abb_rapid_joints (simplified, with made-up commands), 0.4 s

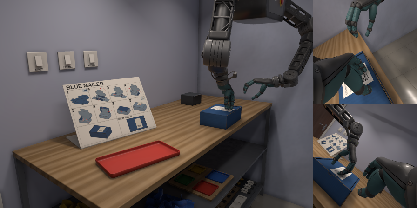R joints -56 36 -46 101 48 57 -46, 47 -123 929, 57 18 -80, 77 24 59, 40, tips 15 19 125, 21 74 125, 4 74 125, -12 75 122. L joints -8 30 -65 112 19 -61 -23, 111 17 874, -11 24 -97, -2 97 24, 45, tips 15 -16 124, 21 -77 125, 4 -75 124, -12 -78 121. Torso joints 592. Base. Camera -392 1246 1194, 62 -75 -23, -77 -63 -2
T_ROB_R: MoveAbsJ [-56.2,35.9,-45.6,100.6,47.6,56.7,-45.6], v10, fine, tool0;
T_ROB_R: g_MoveTo 40.0;
T_ROB_R: Set_thumb [15.2,19.4,124.7];
T_ROB_R: Set_index [20.8,74.4,125.2];
T_ROB_R: Set_middle [4.2,74.4,125.2];
T_ROB_R: Set_ring [-12.2,74.9,121.6];
T_ROB_L: MoveAbsJ [-7.7,30.5,-65.4,111.7,19.1,-61.1,-22.6], v10, fine, tool0;
T_ROB_L: g_MoveTo 44.8;
T_ROB_L: Set_thumb [15.1,-16.4,124.2];
T_ROB_L: Set_index [21.1,-76.9,125.5];
T_ROB_L: Set_middle [4.2,-75.4,124.5];
T_ROB_L: Set_ring [-12.3,-77.7,121.3];
Set_torso [592.3];
Set_base [0.0,0.0,0.0];

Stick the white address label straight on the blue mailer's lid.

T_ROB_R: MoveAbsJ [-56.8,41.8,-48.5,108.1,53.4,57.7,-51.4], v80, fine, tool0;
T_ROB_R: g_MoveTo 40.3;
T_ROB_R: Set_thumb [15.3,19.1,124.8];
T_ROB_R: Set_index [20.8,74.5,125.2];
T_ROB_R: Set_middle [4.2,74.7,125.5];
T_ROB_R: Set_ring [-12.2,74.7,121.6];
T_ROB_L: MoveAbsJ [-8.5,33.4,-64.1,118.8,18.8,-65.0,-20.3], v80, fine, tool0;
T_ROB_L: g_MoveTo 48.2;
T_ROB_L: Set_thumb [15.1,-16.3,124.2];
T_ROB_L: Set_index [21.1,-76.6,125.5];
T_ROB_L: Set_middle [4.2,-81.6,126.4];
T_ROB_L: Set_ring [-13.3,-79.6,122.3];
Set_torso [591.4];
Set_base [0.0,0.1,0.0];
